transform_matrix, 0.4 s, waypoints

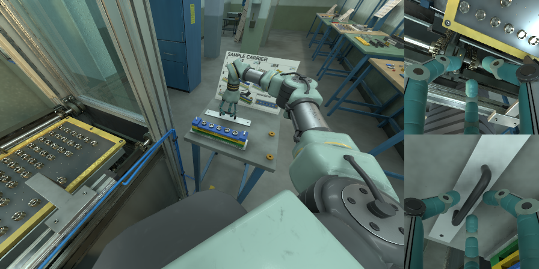R 584 -452 46, 0 1 -100, -64 77 0, 34, tips 0 -25 147, 22 13 146, -21 13 147. L 349 470 225, 0 0 -100, 100 2 0, 32, tips 0 24 147, 21 -12 147, -20 -12 147. Base. Head -27 47. Camera 97 -36 532, 61 -31 -73, -45 -89 0
right matrix: -0.768 -0.640 0.000 0.584 -0.640 0.768 0.006 -0.452 -0.004 0.004 -1.000 0.046; gripper: 0.034; thumb: 0.000 -0.025 0.147; index: 0.022 0.013 0.146; middle: -0.021 0.013 0.147
left matrix: -0.021 1.000 -0.004 0.349 1.000 0.021 -0.002 0.470 -0.002 -0.004 -1.000 0.225; gripper: 0.032; thumb: 0.000 0.024 0.147; index: 0.021 -0.012 0.147; middle: -0.020 -0.012 0.147
base: 0.000 0.000 0.000
head: -0.468 0.821

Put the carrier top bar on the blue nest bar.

right matrix: -0.768 -0.640 0.002 0.585 -0.640 0.768 0.006 -0.451 -0.005 0.003 -1.000 0.043; index: 0.021 0.012 0.147; middle: -0.022 0.013 0.147
left matrix: -0.021 1.000 -0.004 0.349 1.000 0.021 -0.003 0.470 -0.003 -0.004 -1.000 0.225; gripper: 0.031; middle: -0.020 -0.011 0.146
base: 0.000 0.000 0.001
